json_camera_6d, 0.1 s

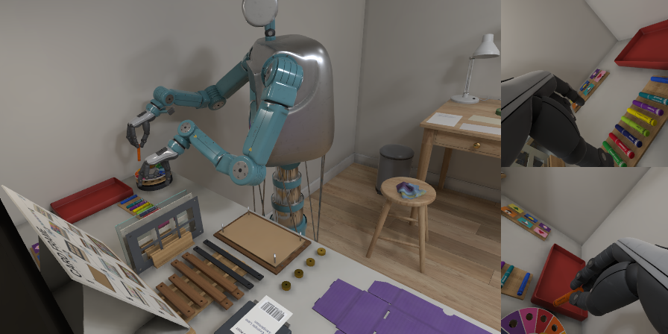R -449 -91 1308, -10 96 26, -84 6 -54, 2, tips 15 36 124, 24 53 126, 7 54 125. L -344 56 1160, -17 94 28, 85 0 53, 55, tips 15 1 124, 15 -95 125, 6 -44 74. Base. Camera 1496, -8 -89 -46
{"right": {"position": [-0.449, -0.091, 1.308], "rotation": [0.537, 0.269, -0.800, -0.838, 0.062, -0.542], "gripper": 0.002, "thumb": [0.015, 0.036, 0.124], "index": [0.024, 0.053, 0.126], "middle": [0.007, 0.054, 0.125]}, "left": {"position": [-0.344, 0.056, 1.160], "rotation": [-0.505, -0.331, 0.798, 0.846, -0.002, 0.534], "gripper": 0.055, "thumb": [0.015, 0.001, 0.124], "index": [0.015, -0.095, 0.125], "middle": [0.006, -0.044, 0.074]}, "base": [0.000, 0.000, 0.000]}

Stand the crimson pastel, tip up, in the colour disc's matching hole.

{"right": {"position": [-0.463, -0.083, 1.332], "rotation": [0.408, 0.379, -0.831, -0.898, 0.000, -0.440], "gripper": 0.000, "thumb": [0.017, 0.047, 0.121], "index": [0.022, 0.046, 0.124], "middle": [0.006, 0.049, 0.123]}, "left": {"position": [-0.354, 0.092, 1.157], "rotation": [-0.667, -0.299, 0.683, 0.745, -0.245, 0.620], "gripper": 0.055, "thumb": [0.015, 0.000, 0.124], "index": [0.015, -0.095, 0.125], "middle": [0.006, -0.044, 0.074]}, "base": [0.000, 0.000, 0.000]}
